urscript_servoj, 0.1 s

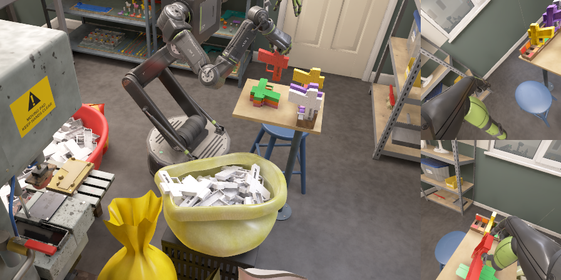R joints 59 22 -29 111 56 -101 50, 485 -56 242, -11 38 -92, 97 24 -2, 25, tips 15 19 124, 15 73 125, 6 45 63, -10 43 56, -22 42 50. L joints 90 89 -60 132 85 -85 42, 366 340 261, 0 0 -100, -100 0 0, 96, tips 15 12 123, 21 -106 124, 4 -106 125, -13 -107 122, -28 -104 102. Torso joints 333. Base. Camera 899 -1493 975, -34 68 -65, 88 48 4
servoj([1.0320, 0.3852, -0.5128, 1.9323, 0.9767, -1.7594, 0.8647]) # right
rq_move(188) # right
set_thumb([0.015, 0.019, 0.124]) # right
set_index([0.015, 0.073, 0.125]) # right
set_middle([0.006, 0.045, 0.063]) # right
set_ring([-0.010, 0.043, 0.056]) # right
set_little([-0.022, 0.042, 0.050]) # right
servoj([1.5697, 1.5570, -1.0467, 2.2959, 1.4831, -1.4864, 0.7407]) # left
rq_move(0) # left
set_thumb([0.015, 0.012, 0.123]) # left
set_index([0.021, -0.106, 0.124]) # left
set_middle([0.004, -0.106, 0.125]) # left
set_ring([-0.013, -0.107, 0.122]) # left
set_little([-0.028, -0.104, 0.102]) # left
set_torso([0.333])
set_base([0.000, 0.000, 0.0000])

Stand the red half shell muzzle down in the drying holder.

servoj([1.0701, 0.2762, -0.6008, 1.8904, 0.8946, -1.7476, 0.9321]) # right
rq_move(227) # right
set_thumb([0.016, 0.031, 0.122]) # right
set_index([0.016, 0.062, 0.123]) # right
set_middle([0.006, 0.044, 0.063]) # right
set_ring([-0.010, 0.044, 0.056]) # right
set_base([0.000, 0.000, -0.0001])
